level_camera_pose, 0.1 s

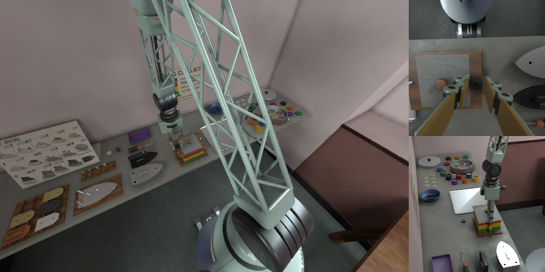R -176 695 533, 0 100 0, -95 0 -31, 36. Base. Head -28 49. Camera 838, 0 75 66, 100 0 0
R456674383500600500405500469036 B500500500 E500500

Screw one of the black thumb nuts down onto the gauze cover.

R456674383500600500401500484020 E501499
